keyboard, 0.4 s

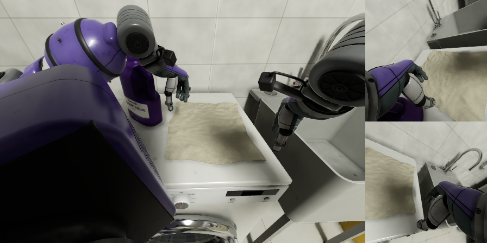R 228 234 253, 0 100 0, 50 0 87, 57, tips 15 12 125, 21 83 126, 4 85 125, -12 84 122. L -17 221 400, 0 100 0, -59 0 -81, 55, tips 15 -14 125, 21 -83 126, 4 -84 125, -12 -84 122. Camera 1209, 0 60 80, 100 0 0

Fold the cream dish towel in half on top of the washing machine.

R> a25 f41 w50 q14 thumb 0 1 0 index 0 0 -1 middle 0 -1 0 L> a2 f42 w20 q12 z3 index 0 2 0 middle 0 2 0
